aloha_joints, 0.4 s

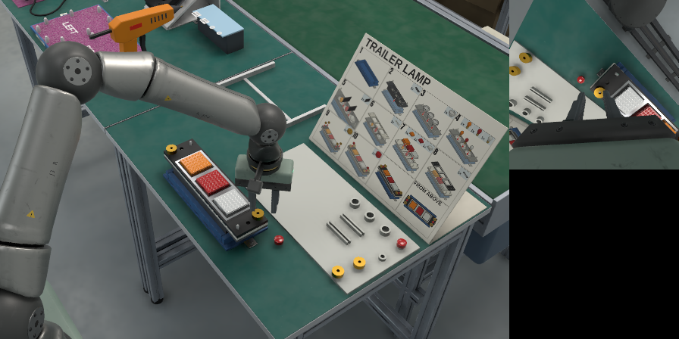R joints -42 48 -52 97 44 57 108, 577 65 109, 0 0 -100, -72 69 0, 33. Torso joints 515. Base. Camera 36 -634 1089, 42 57 -70, 81 -59 1
[-0.742, 0.831, -0.906, 1.701, 0.761, 0.999, 1.890, 0.30, 0.515, 0.000, 0.000, 0.000]

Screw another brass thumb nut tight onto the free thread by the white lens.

[-0.567, 0.782, -0.754, 1.656, 0.627, 0.960, 1.279, 0.39, 0.515, 0.000, 0.000, 0.000]
